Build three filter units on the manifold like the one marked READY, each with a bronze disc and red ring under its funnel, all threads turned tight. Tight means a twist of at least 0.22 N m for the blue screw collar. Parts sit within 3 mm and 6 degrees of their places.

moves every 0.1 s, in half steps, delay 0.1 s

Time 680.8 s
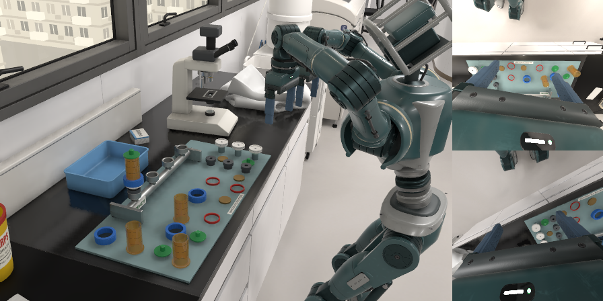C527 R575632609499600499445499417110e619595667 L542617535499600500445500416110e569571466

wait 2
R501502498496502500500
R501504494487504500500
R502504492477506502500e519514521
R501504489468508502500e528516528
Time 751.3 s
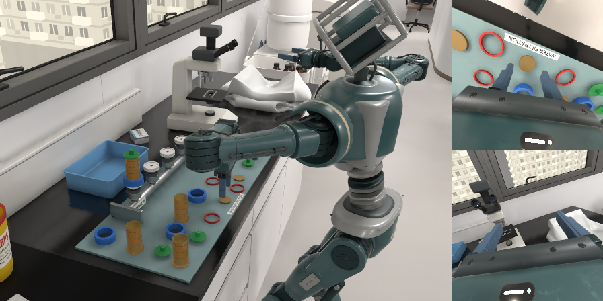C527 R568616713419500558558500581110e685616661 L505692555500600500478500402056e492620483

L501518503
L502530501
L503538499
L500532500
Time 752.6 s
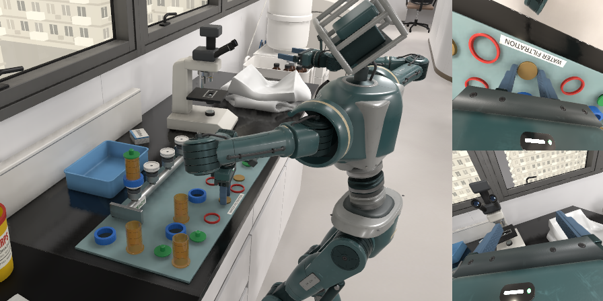C527 R568616713419500558558500581110e685616661 L506701555500600500478500403040e491623485

hold
L500500500500500500495
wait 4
L500498500500498500490
L499492502
L495478502500500500500e499486497
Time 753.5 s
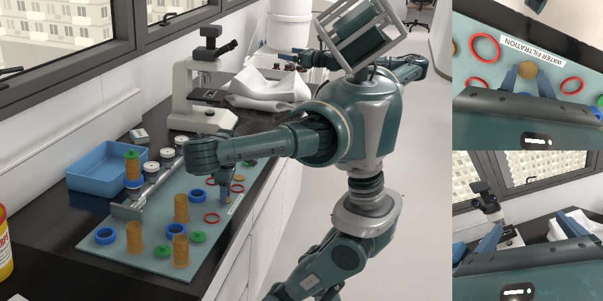C527 R568616713419500558558500581110e685616661 L506700555500600500479500402039e491623485

L488464501e504480493
L470448502e505478489
L450436506e505474489
L428430508
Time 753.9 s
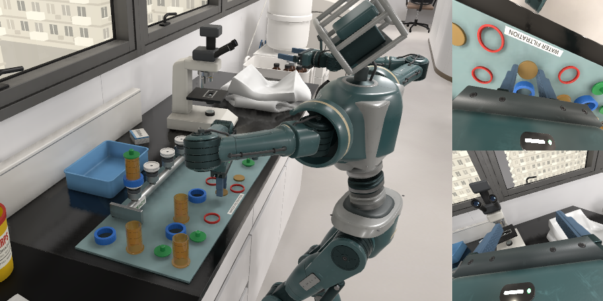C527 R568616712419500558558500581110e685616661 L501692556500600500478500402039e492620484

L416434511
L410438513
L408440514
L403444513
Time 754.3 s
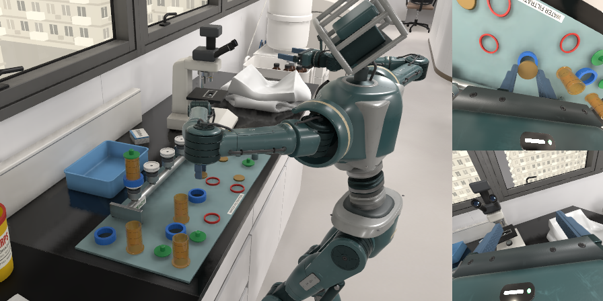C527 R568616713419500558558500581110e685616661 L481676559501600500478500402039e492614484

L402448513
L400452512e490476537
L402458511
L410464510501500503500
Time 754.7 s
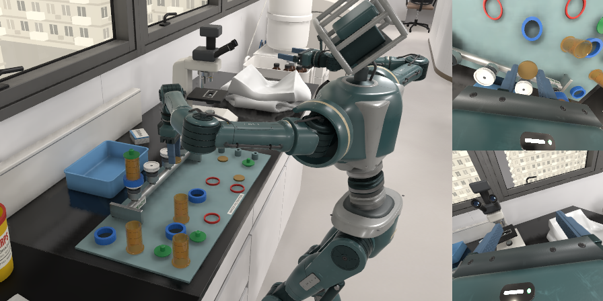C527 R568616712419500558558500581110e685616661 L462666561501600500478500402039e490611490

L420476511
L440492508
L461506505499500502500
L481510502
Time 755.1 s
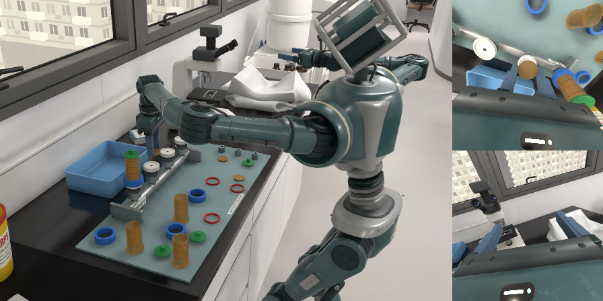C527 R568616713419500558558500581110e685616661 L448662563501600500478500402039e488609498

L493506501
hold
L500502500
hold
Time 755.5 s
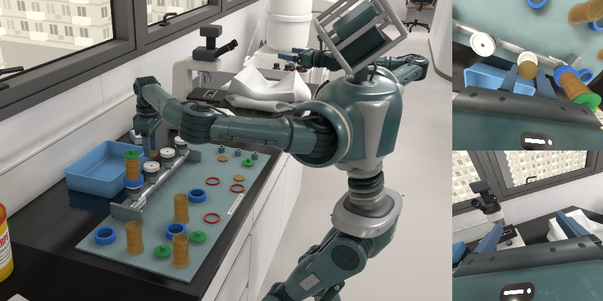C527 R568616713419500558558500581110e685616661 L446664563500600500478500402039e488610500

hold
hold
L502506501
L502514501
L500526500
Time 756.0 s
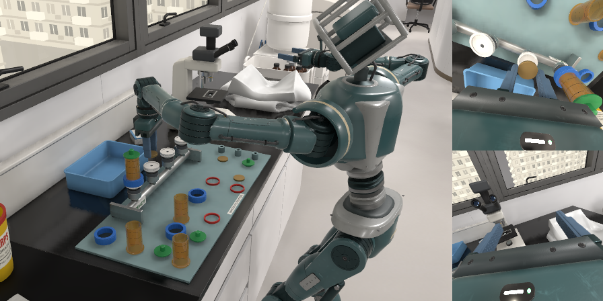C527 R568616713419500558558500581110e685616661 L446665563500600500478500402039e488610500

L500536500
L500534500
L500528500
L500520500
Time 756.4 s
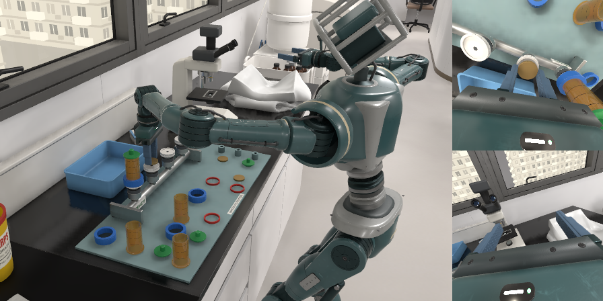C527 R568616713419500558558500581110e685616661 L446671563500600500478500402039e487613500

L500514500
L500508500
hold
hold
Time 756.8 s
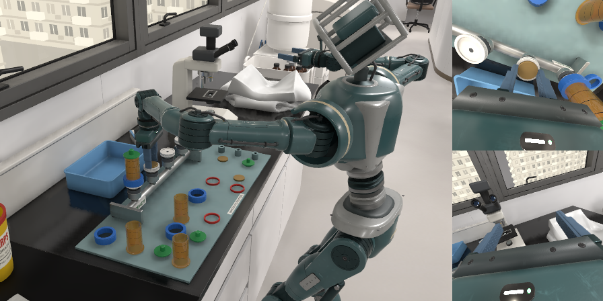C527 R568616713419500558558500581110e685616661 L446674563500600500478500402039e487614500

L500500500500500500513
hold
hold
hold
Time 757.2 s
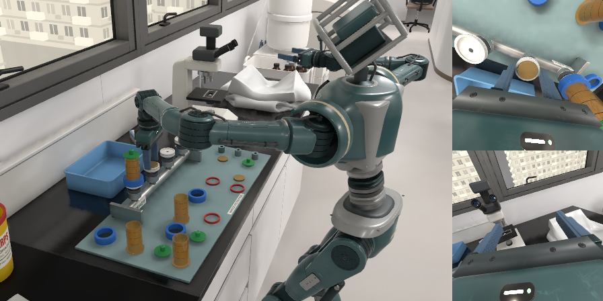C527 R568616713419500558558500581110e685616661 L446674563500600500478500402052e487614500

L500498500
L500496500
L502486501500502500500
L506474501500504500500
L525470508500506500505
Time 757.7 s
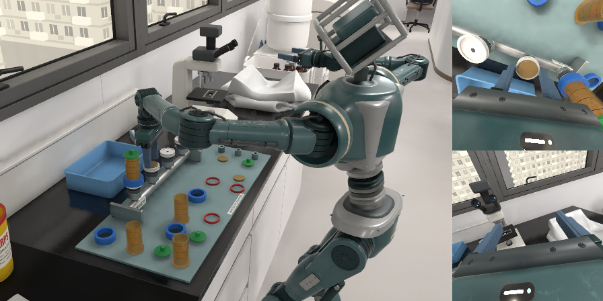C527 R568616713419500558558500581110e685616661 L447671563500600500477500403052e487613500

L551474519500510500500
L575488529500516500500
L592502536500518500500e502490496
L602514538500518500500
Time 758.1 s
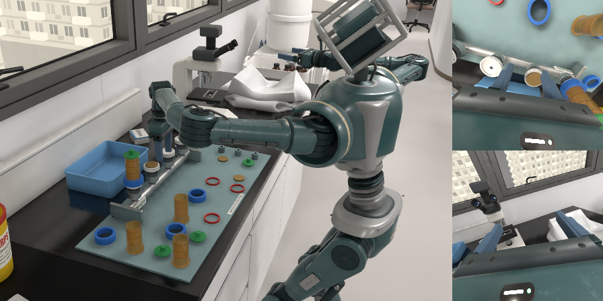C527 R568616713419500558558500581110e685616661 L459668568500600500469500405057e488612498

L603522539501520498500
L602530538499520497500
L602532538499520497500
L602534538501520498500
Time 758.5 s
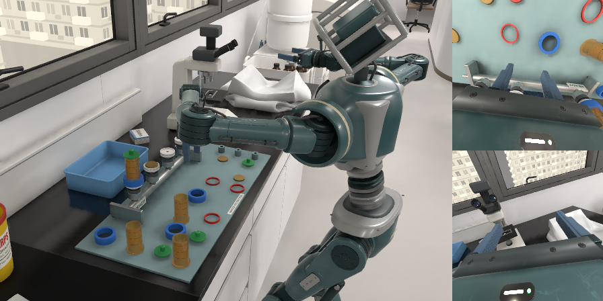C527 R568616713419500558558500581110e685616661 L483674577500600500454500411057e487612502

L602536538500520500500e494502546
L598538537500520500500
L594540537501520498500
L586542533501518498500
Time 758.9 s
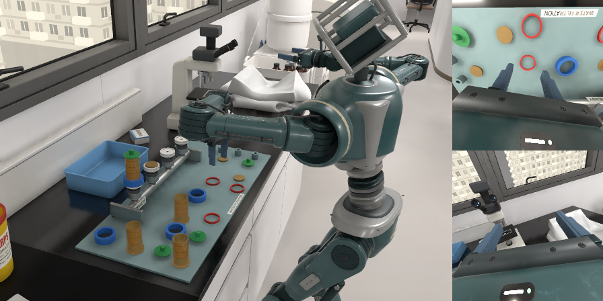C527 R568616713419500558558500581110e685616661 L504682585500600500441500419057e486614513

L576542527500516500500
L561540522500512500500
L537532515501508498500
L521524508501506498500
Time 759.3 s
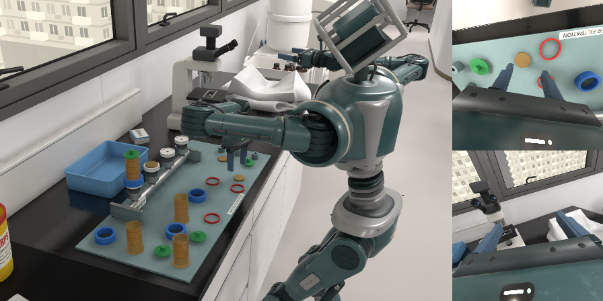C527 R568616713419500558558500581110e685616661 L517690590500600500434500425057e486617522

L507514504
L502506501
hold
hold
hold
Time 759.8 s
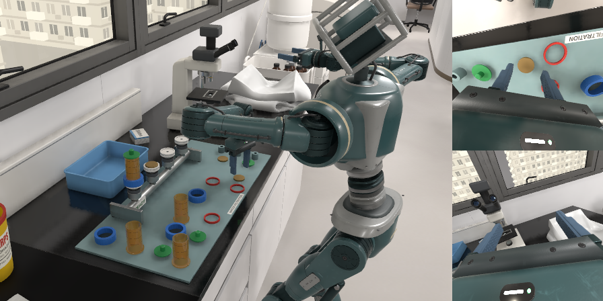C527 R568616713419500558558500581110e685616661 L518692591500600500432500426057e486619525

L498508504
L498516508
L499530506
L500538504
L501534503
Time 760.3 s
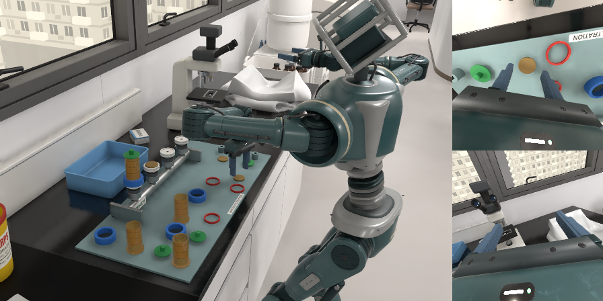C527 R568616713419500558558500581110e685616661 L518696592500600500432500426057e486621526

L500520500
L500510500
hold
hold
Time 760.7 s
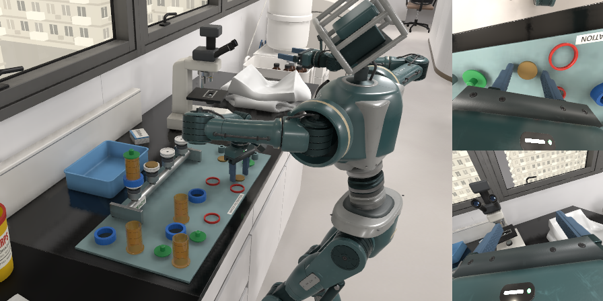C527 R568616713419500558558500581110e685616661 L518701592500600500432500426057e487624527

L500500500500500500479
hold
hold
hold
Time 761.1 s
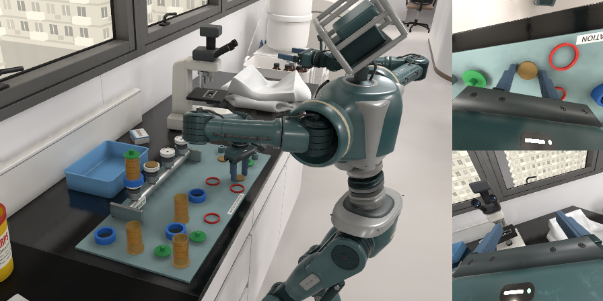C527 R568616713419500558558500581110e685616661 L518701592500600500432500426044e487624527

hold
hold
L500500500500500500495
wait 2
L500496500500500500490
L500490500
L496478503500496500500
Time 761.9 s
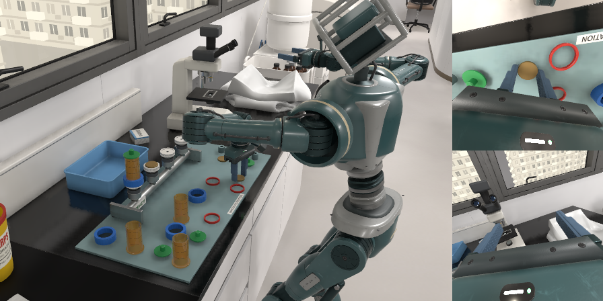C527 R568616713419500558558500581110e685616661 L518701592500600500432500426039e487624527

L489464503500492500500
L474448511500488500500e499468493
L457438518500484500500e501462494
L439432527500482500500
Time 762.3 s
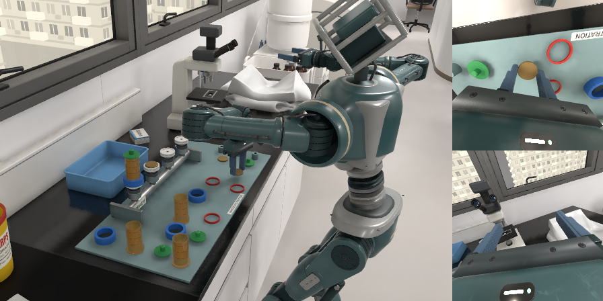C527 R568616712419500558558500581110e685616661 L515694593500600500437500423039e486620526

L428432531500480500500
L420436533500478500500
L417442536499478502500
L413444539499478502500
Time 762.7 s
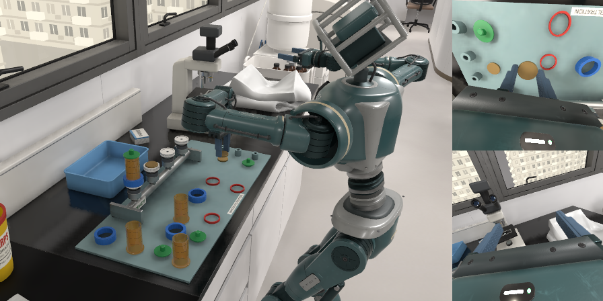C527 R568616712419500558558500581110e685616661 L498678600501600500451501413039e487613527

L411446538500478500500
L411450538500478500500
L414456537501478503500
L420466533501480503500
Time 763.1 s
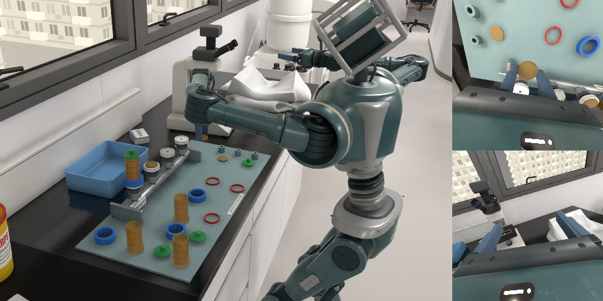C527 R568616712419500558558500581110e685616661 L482667607501600500464500407039e489610532

L429476529499482502500e517488549
L448492523500488500500e515496541
L465504516501492503500
L483512507
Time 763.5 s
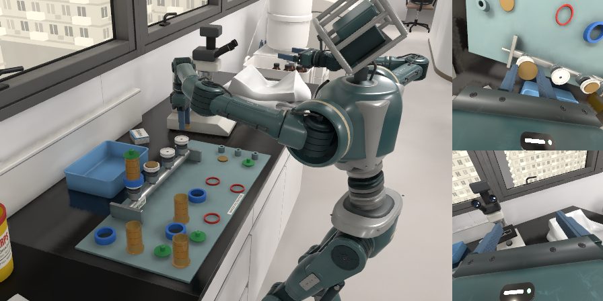C527 R568616713419500558558500581110e685615661 L468662613501600500476500403039e492609542

L492506503500498500500
hold
L500502500
hold
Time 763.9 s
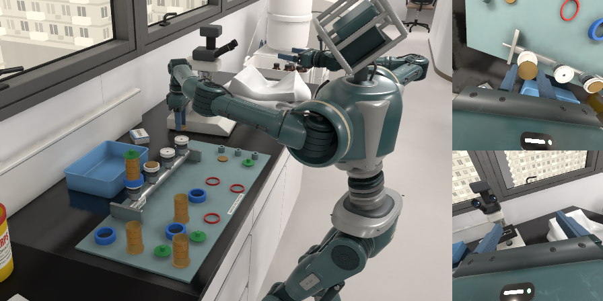C527 R568616713419500558558500581110e685616661 L465663614501600500478500402039e493610544

hold
hold
L502506501
L504514502
L503528499
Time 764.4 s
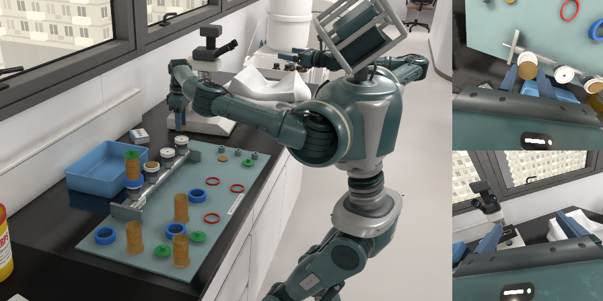C527 R568616713419500558558500581110e685616661 L466664614501600500478500402039e493611544

L500536500
L500536500
L500530500
L500522500
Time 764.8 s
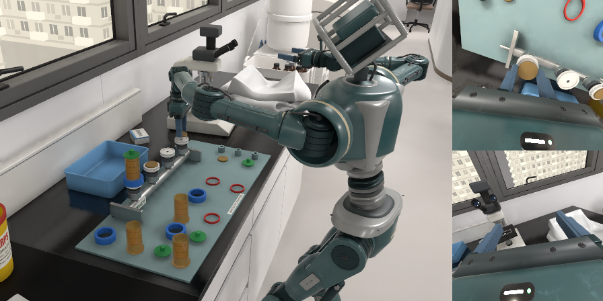C527 R568616713419500558558500581110e685616661 L466672614501600500478500402039e492614544

L500514500
hold
L500502500
hold
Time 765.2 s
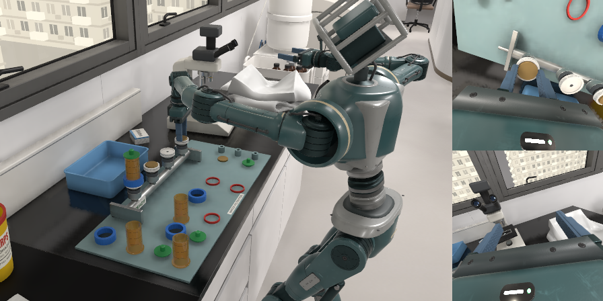C527 R568616713419500558558500581110e685616661 L466674614500600500478500402039e492615544

hold
L500502500500500500513
hold
hold
hold
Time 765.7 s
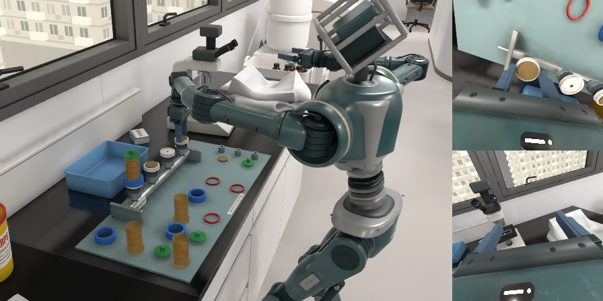C527 R568616713419500558558500581110e685616661 L466674614501600500478500402052e492615544

L500498500
L500496500
L502488501
L502478501
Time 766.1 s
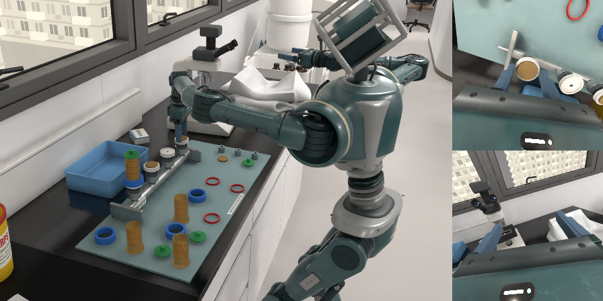C527 R568616713419500558558500581110e685616661 L466674614501600500478500402052e492615544

L513472505500502500505
L532472512500504500500
L554486518500506500500
L570510525500508500500
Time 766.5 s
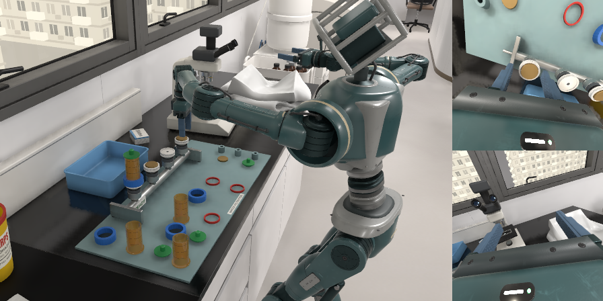C527 R568616713419500558558500581110e685616661 L472668617500600500475500403057e492612544

L579532529500510500500
L584548529500510500500
L582556528500510500500
L577558526500510500500
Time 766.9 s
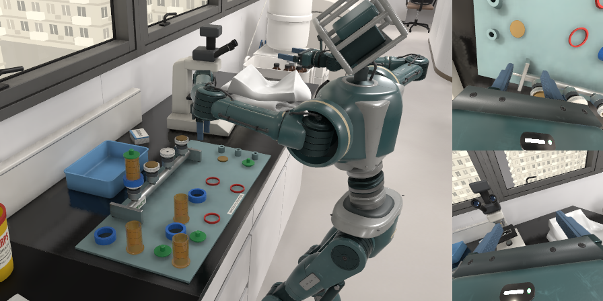C527 R568616713419500558558500581110e685616661 L487676622500600500469500405057e493614547

L569558524500508500500
L555554519500508500500
L538546513
L522536509501504498500
